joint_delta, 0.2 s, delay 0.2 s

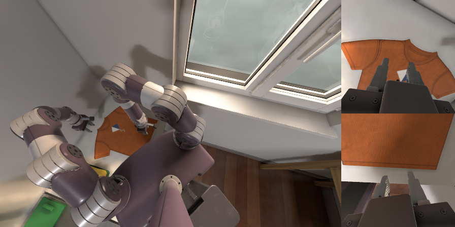R joints -30 34 34 114 0 -2 -21, 298 -54 127, -1 -1 -100, 76 -65 0, 40. L joints 7 61 15 66 -1 38 43, 551 249 126, -1 0 -100, 76 -65 -1, 40. Torso joints 841. Base. Camera -6 -37 896, 35 -27 -90, -61 -79 0

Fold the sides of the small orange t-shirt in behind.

R499500499502509499493500 L501498501503501497499500 B533513401
